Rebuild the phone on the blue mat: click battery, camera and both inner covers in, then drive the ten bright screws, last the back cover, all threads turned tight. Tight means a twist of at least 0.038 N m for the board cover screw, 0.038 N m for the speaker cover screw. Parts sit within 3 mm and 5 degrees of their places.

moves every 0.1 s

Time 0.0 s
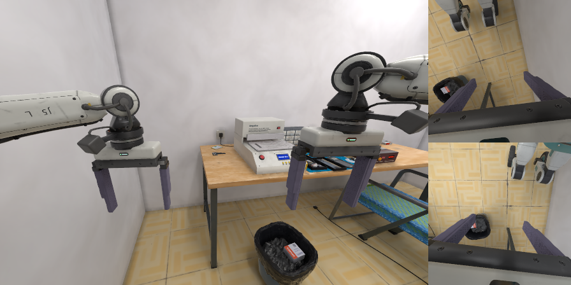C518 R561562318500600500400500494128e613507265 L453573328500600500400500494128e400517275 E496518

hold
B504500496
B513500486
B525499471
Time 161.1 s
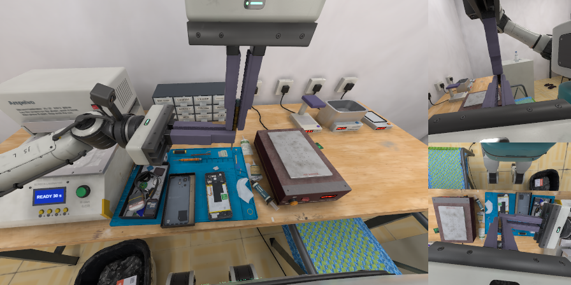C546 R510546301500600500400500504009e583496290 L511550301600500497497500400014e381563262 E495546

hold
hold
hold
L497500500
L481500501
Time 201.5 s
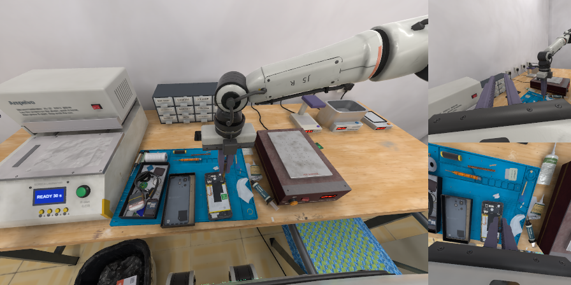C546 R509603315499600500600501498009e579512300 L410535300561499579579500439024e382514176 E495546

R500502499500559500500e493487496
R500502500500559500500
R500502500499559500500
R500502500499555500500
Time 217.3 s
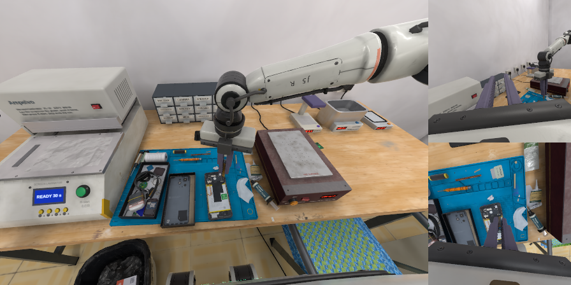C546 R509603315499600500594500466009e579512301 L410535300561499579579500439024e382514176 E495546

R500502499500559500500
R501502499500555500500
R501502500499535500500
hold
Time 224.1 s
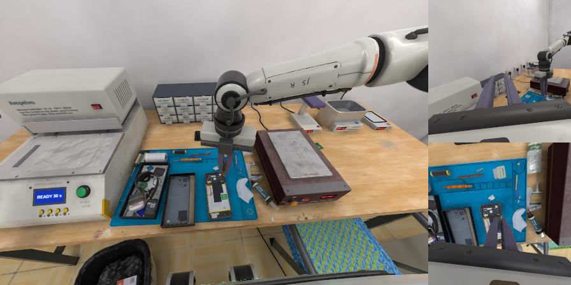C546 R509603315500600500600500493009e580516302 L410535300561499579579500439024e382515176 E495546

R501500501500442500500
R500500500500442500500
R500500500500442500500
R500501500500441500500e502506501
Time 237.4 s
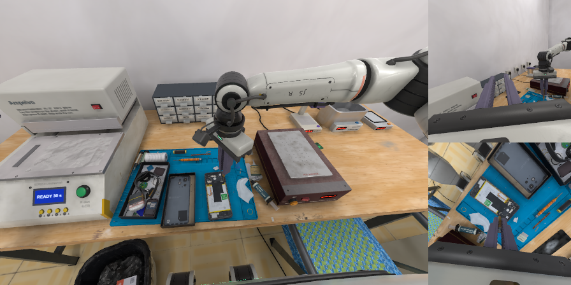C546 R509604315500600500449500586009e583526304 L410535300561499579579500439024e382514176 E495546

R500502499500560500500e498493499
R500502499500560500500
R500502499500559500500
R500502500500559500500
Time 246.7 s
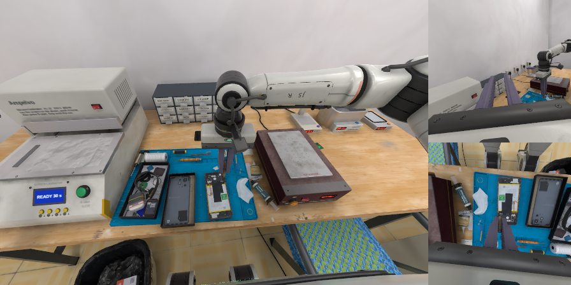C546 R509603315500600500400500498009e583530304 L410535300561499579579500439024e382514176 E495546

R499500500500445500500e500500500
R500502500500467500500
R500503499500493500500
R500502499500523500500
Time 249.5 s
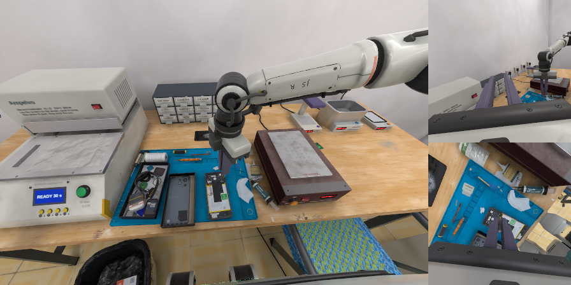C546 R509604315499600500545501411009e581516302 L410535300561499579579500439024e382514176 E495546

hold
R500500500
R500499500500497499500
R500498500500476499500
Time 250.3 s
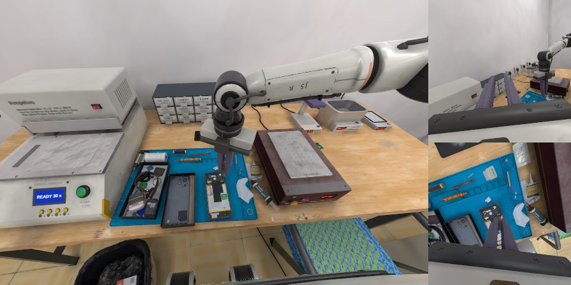C546 R509603315500600500596500471009e581520302 L410535300561499579579500439024e382514176 E495546

R500500500500442500500e502506501
R500500500500441500500
R500500500500441500500
R500500501500442500500
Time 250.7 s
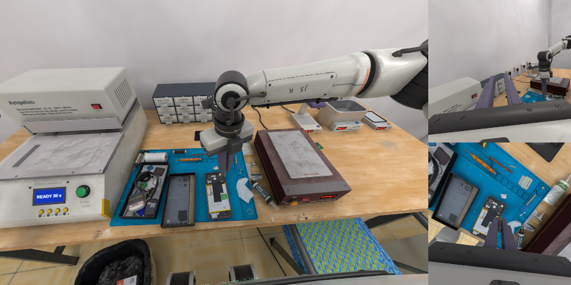C546 R509603315500600500588500547009e582523303 L410535300561499579579500439024e382514176 E495546

R500500501500442500500e501505501
R501500501500442500500
R501500500500442500500
R500501500500441500500
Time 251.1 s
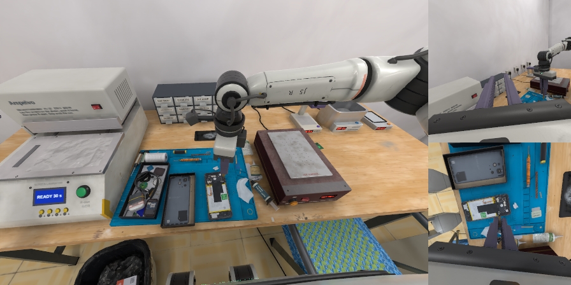C546 R509603315500600500519500598009e583526303 L410535300561499579579500439024e382514176 E495546

R499500500500441500500e498504501
R500500500500442500500
R500500500500442500500
R500500500500442499500
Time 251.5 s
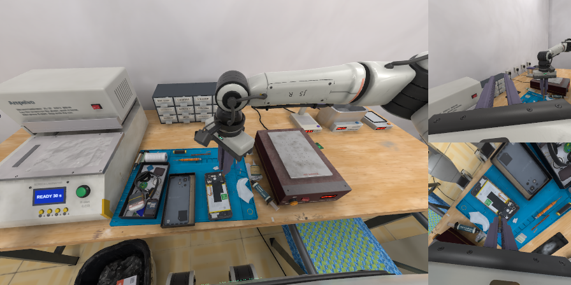C546 R509603315500600500436500577009e583528304 L410535300561499579579500439024e382514176 E495546

R499500501500441499500e498502501
R500500500500441500500
R500500500500442500500
R500500499500442500500
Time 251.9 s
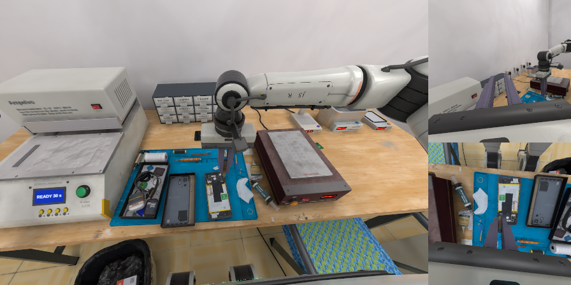C546 R509603315500600500401500487009e583530304 L410535300561499579579500439024e382514176 E495546

R499500500500446500500
R500502500500466500500
R501503499500492500500
R501502499500523500500e498496500
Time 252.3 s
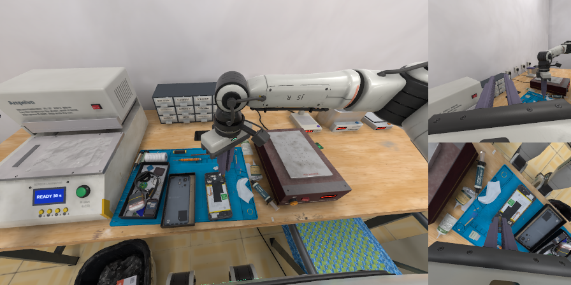C546 R509604315500600500419500441009e583532304 L410535300561499579579500439024e382514176 E495546

R500502500500547500500
R500502500500557500500
R500502500500559500500
R500502500499559500500e500494499
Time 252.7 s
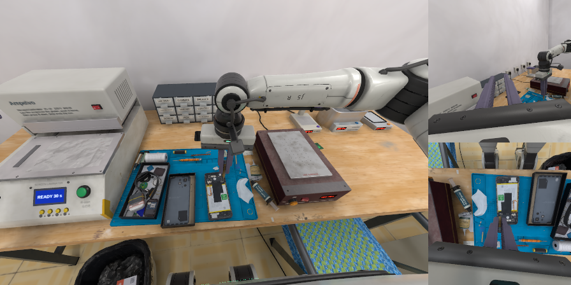C546 R509604315500600501401500515009e583530304 L410535300561499579579500439024e382515176 E495546

R501502500499559500500
R501502500500559500500
R501502500500559500500
R500502500500559500500
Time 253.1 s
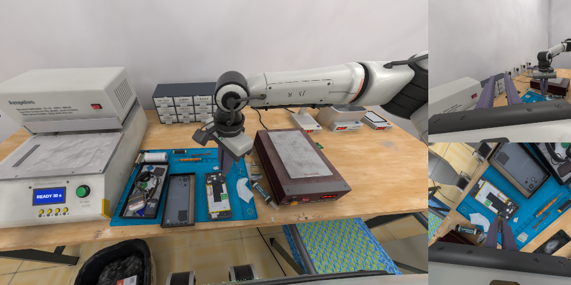C546 R509603315500600500449500586009e583528304 L410535300561499579579500439024e382514176 E495546

R500502500500559500500
R500502499500559500500e499493499
R501502499500560500500
R500502499500560500500
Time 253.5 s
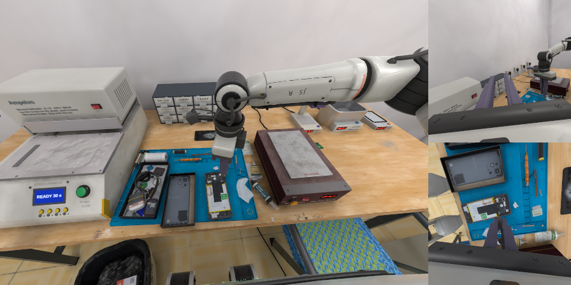C546 R509603315500600500536500593009e583525303 L410535300561499579579500439024e382514176 E495546

R500502500500559500500
R500502500500559500500e499493499
R501502500500559500500
R500502499500559500500
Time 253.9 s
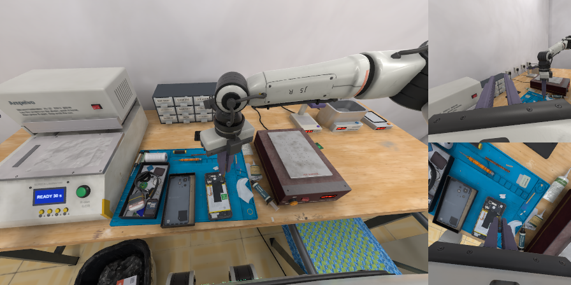C546 R509604315500600500595500531009e582523303 L410535300561499579579500439024e382514176 E495546

R500502499499559500500
R500502499499559500500e498491498
R500502500500559500500
R500502499500559500500
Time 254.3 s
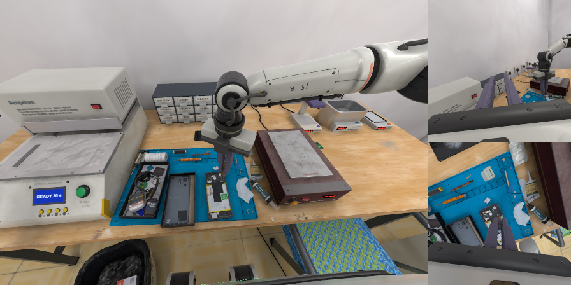C546 R509603315500600500584500446009e581519302 L410535300561499579579500439024e382514176 E495546

R500502500500555500500
R500502500500535500500
hold
hold
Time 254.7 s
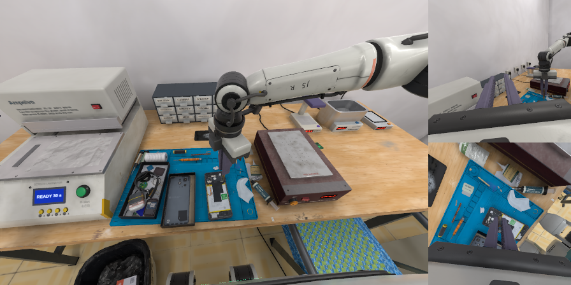C546 R509603315500600501546501411009e581517302 L410535300561499579579500439024e382514176 E495546

hold
R500500500
R500499500499497500500
R500498500500476500500
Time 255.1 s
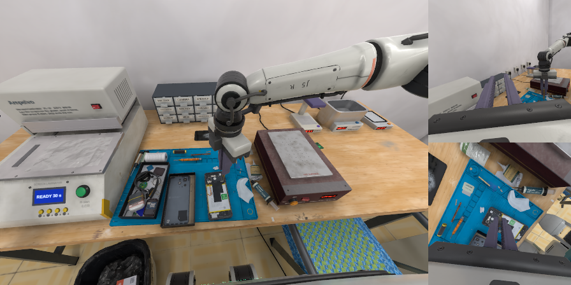C546 R509603315500600500547500412009e581517302 L410535300561499579579500439024e382514176 E495546

R500499500500453500500
R500500500500444500500
R500500501500442500500e501504501
R500500501501442500500
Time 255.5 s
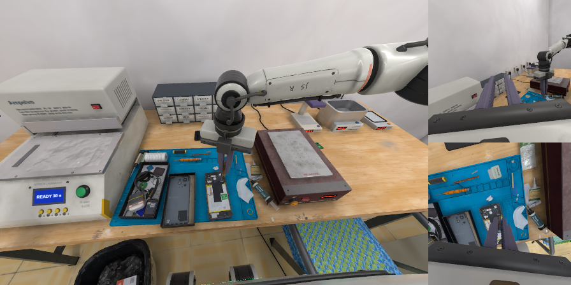C546 R509603315500600500598500482009e582520302 L410535300561499579579500439024e382514176 E495546

R500500500500442500500
R500500500500441500500
R500500501500441500500
R500500500500442500500
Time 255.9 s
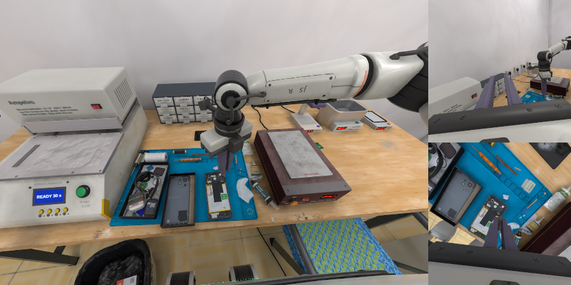C546 R509603315500600500576500565009e582524303 L410535300561499579579500439024e382514176 E495546

R501500500500442500500
R501500500500442500500e502502500
R500500500500442500500
R499500500500441500500
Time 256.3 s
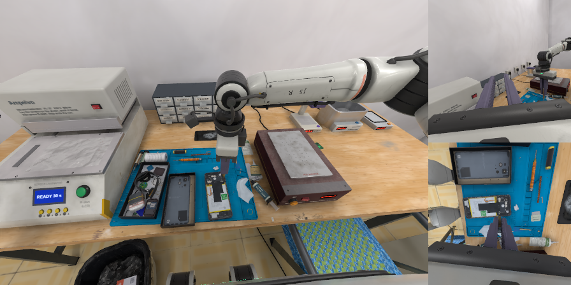C546 R509603315500600500508500600009e583526304 L410535300561499579579500439024e382514176 E495546

R500501500500441500500
R500500501500442500500
R500500501500442500500
R500500500500442500500e500501500
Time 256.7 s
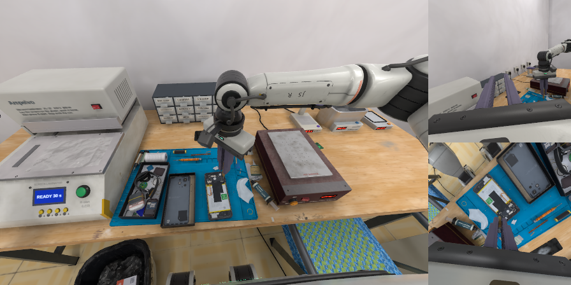C546 R509603315500600500428500569009e583529304 L410535300561499579579500439024e382514176 E495546

R500500500500442500500
R500500500500441500500
R500500500500441499500
R499500500500442500500
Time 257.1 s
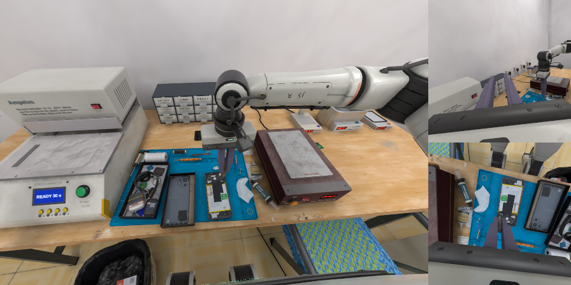C546 R509603315500600500401500487009e583530304 L410535300561499579579500439024e382514176 E495546

R499500500500446500500
R500502499500466500500
R500503499500492500500
R500502500501523500500e499496500
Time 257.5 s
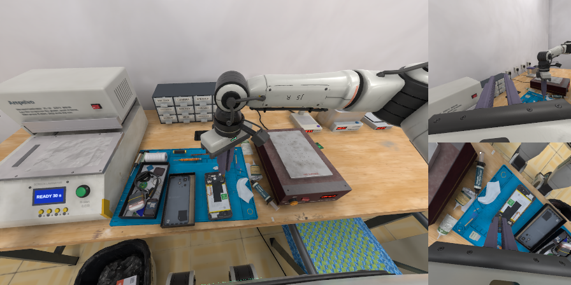C546 R509603315500600500416500445009e583532304 L410535300561499579579500439024e382514176 E495546

R501502500500547500500
R501502500500557500500
R501502500500559500500e500495499
R500502499500559500500
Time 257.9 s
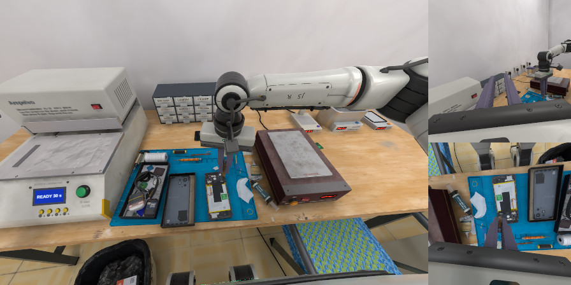C546 R509604315500600501401500515009e583530304 L410535300561499579579500439024e382515176 E495546

R500502499499559500500
R501502500499559500500
R501502500500559500500
R501502500500559500500e501494499
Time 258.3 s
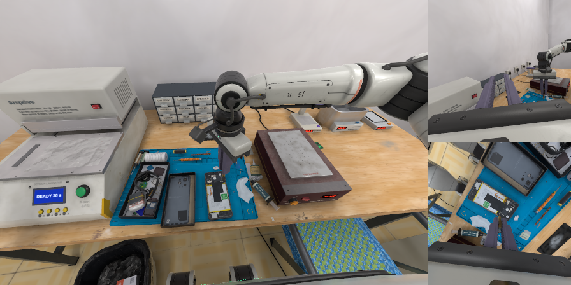C546 R509603315500600500459500591009e583529304 L410535300561499579579500439024e382514176 E495546

R501502499500559500500
R500502499500560500500
R500502499500560500500
R500502500500559500500e499494499
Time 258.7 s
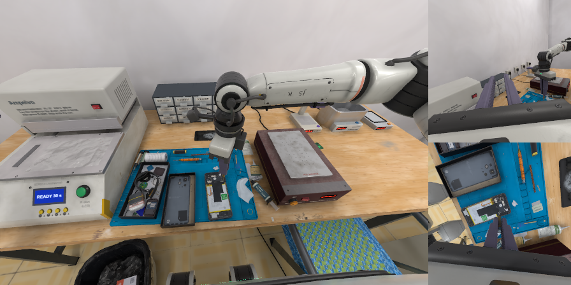C546 R509603315500600500536500593009e583526304 L410535300561499579579500439024e382514176 E495546

R501502500500559500500
R500502500500559500500
R500502499500559500500
R500502499500559500500e499493499
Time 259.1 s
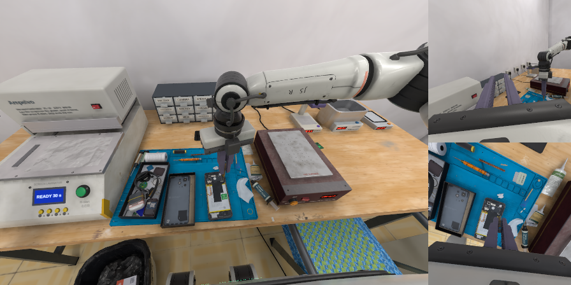C546 R509603315500600500598500521009e582524303 L410535300561499579579500439024e382514176 E495546

R500502499499559500500
R500502500499559500500
R500502499500560500500e498491498
R500502499500560500500
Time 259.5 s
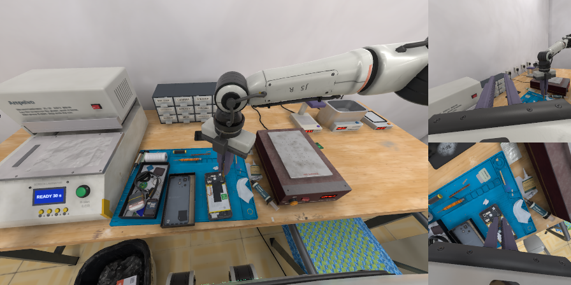C546 R509603315500600500577500436009e582520303 L410535300561499579579500439024e382514176 E495546

R500502500500555500500
R500502500499534500500
R500502500500512500500
R500502499500503500500
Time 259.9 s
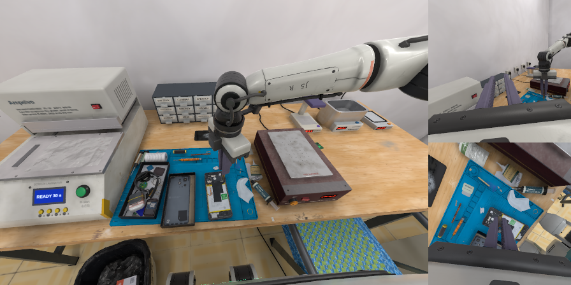C546 R509603315500600500545500411009e581518302 L410535300561499579579500439024e382514176 E495546

hold
hold
R500500500
R500498500500496500500
R500498500500475500500
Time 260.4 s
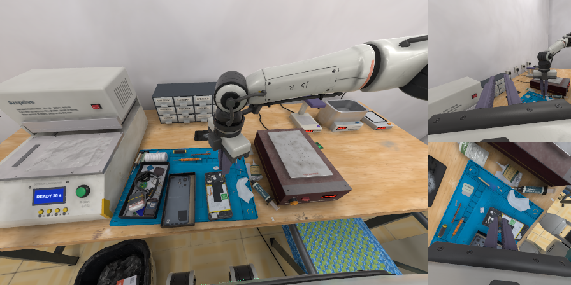C546 R509603315500600500547500412009e581518302 L410535300561499579579500439024e382514176 E495546

R500499500500453500500
R500500501500444500500
R500500501500442500500e502505501
R500500500500442500500
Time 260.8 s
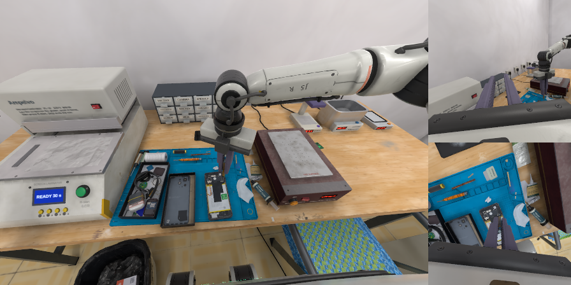C546 R509603315500600500596500471009e582521303 L410535300561499579579500439024e382514176 E495546

R500500500500442500500
R501500500500441500500
R500500500500441500500
R500500500500442500500
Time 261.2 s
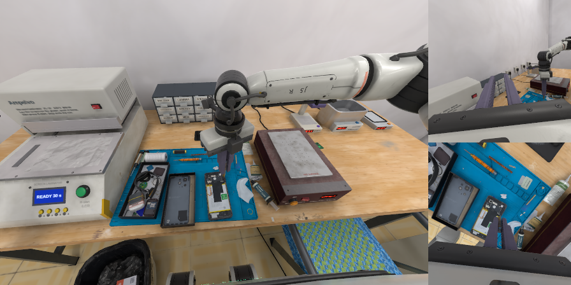C546 R509603315500600500582500557009e582525303 L410535300561499579579500439024e382514176 E495546

R500500501500442500500e500504501
R500501501500442500500
R500500500500442500500
R500500500500441500500
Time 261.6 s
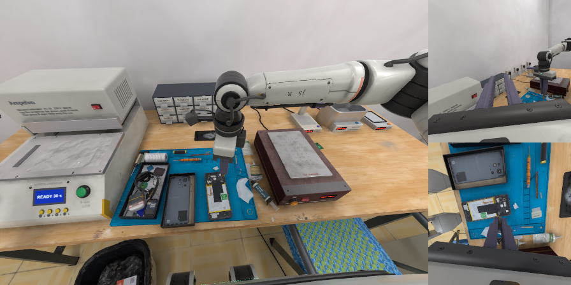C546 R509603315500600500509500600009e583527304 L410535300561499579579500439024e382515176 E495546

R500500500500441500500e501502500
R500500500500442500500
R500500500500442500500
R500500501500441500500
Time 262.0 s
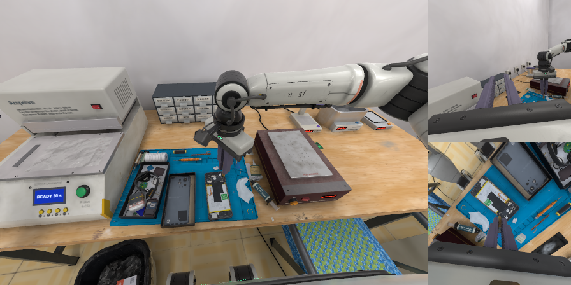C546 R509603315500600500428500569009e583529304 L410535300561499579579500439024e382514176 E495546

R500500500500441499500
R499500500500442500500
R499500500500442500500e501501500
R500500500500442500500
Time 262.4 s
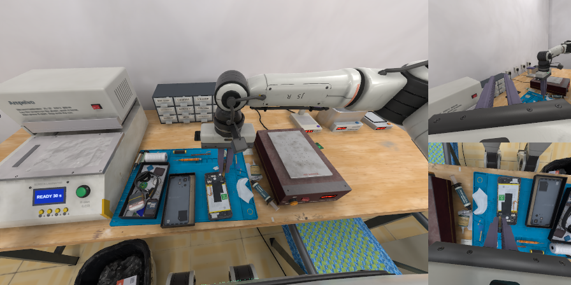C546 R509603315500600500401500487009e583531304 L410535300561499579579500439024e382514176 E495546

R500500499500446500500
R500502499500466500500
R501503500500492500500
R501502500500523500500
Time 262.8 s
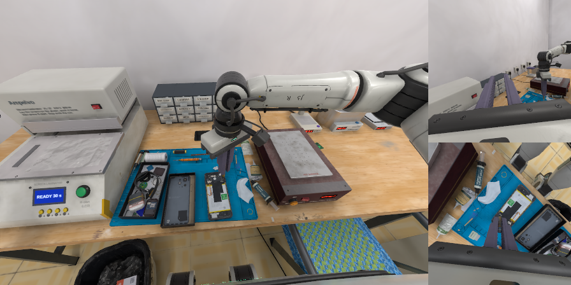C546 R509604315500600500420500440009e583532304 L410535300561499579579500439024e382514176 E495546

R500502500500547499500
R500502500500557499500e498494500
R500502500500559500500
R501502500500559500500
